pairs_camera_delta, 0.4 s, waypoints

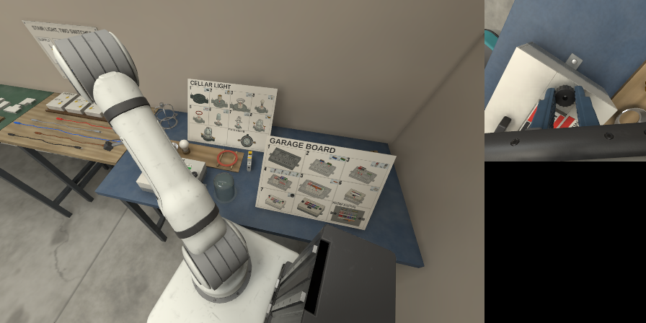R -397 12 847, 0 63 78, -43 -70 57, 24. Base. Head -64 51. Camera 760, 0 -62 -78

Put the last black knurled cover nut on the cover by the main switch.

position x=+1 y=+2 z=+0 rotation rx=+0.1 ry=+34.9 rz=+43.0 grip=-5 | base forward=+0 left=+0 turn_left=+0.0 | head pan=+0.1 tilt=+0.0
